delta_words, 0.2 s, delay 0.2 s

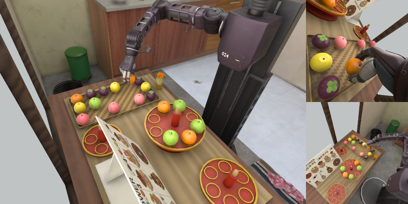R -86 571 799, 0 100 0, -35 0 -94, 47, tips 13 9 105, 20 68 106, 5 69 105, -8 34 50, -17 34 46. Base. Camera 659, 4 67 74, 100 -6 0

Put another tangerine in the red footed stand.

R right 68 up 42 near 61 cw 8 close 15t501508499i500497500m500497499r499501498l499501499
